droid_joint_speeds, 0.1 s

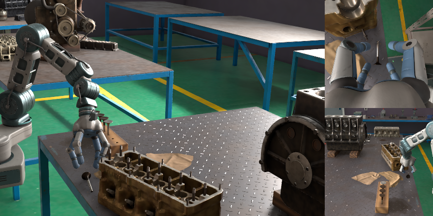R joints -44 82 10 125 37 26 170, 341 -250 837, -17 -55 -82, -67 68 -31, 71, tips 0 -43 158, 47 0 158, 0 48 158, -48 0 158. Torso joints 454. Camera -153 -1674 1501, 45 84 -30, 88 -47 4

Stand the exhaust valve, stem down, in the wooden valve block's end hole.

[0.08, 0.01, 0.21, 0.03, -0.16, -0.17, 0.14, 0.70, 0.000, 0.039, 0.000, -0.033, 0.000, 0.000, 0.000, -0.036, 0.000, 0.036, 0.000, 0.001, 0.000]
